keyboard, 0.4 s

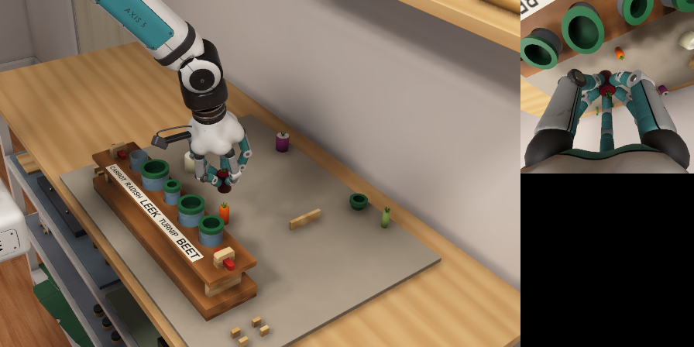R -41 697 983, 16 97 19, 60 -25 76, 22, tips 0 -20 147, 19 -7 146, 11 15 147, -11 14 146, -18 -6 146. Base. Camera 1729, 2 58 82, 100 -4 0

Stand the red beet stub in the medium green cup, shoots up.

> a17 r16 s87 x15
